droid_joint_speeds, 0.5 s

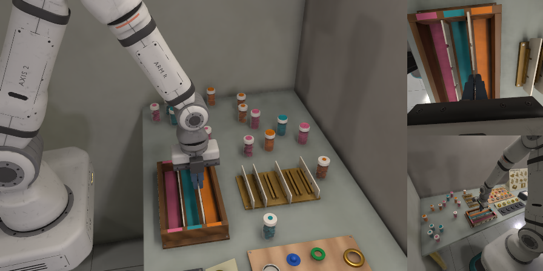R joints -2 24 132 0 23 -84, 442 10 53, 1 0 -100, 100 -8 1, 2. Torso joints 464. Base. Camera 347 -622 704, 14 78 -61, 97 -22 -5

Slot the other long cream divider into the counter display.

[0.00, 0.00, 0.02, 0.00, -0.02, 0.00, 1.00, 0.000, 0.000, 0.000, 0.000]
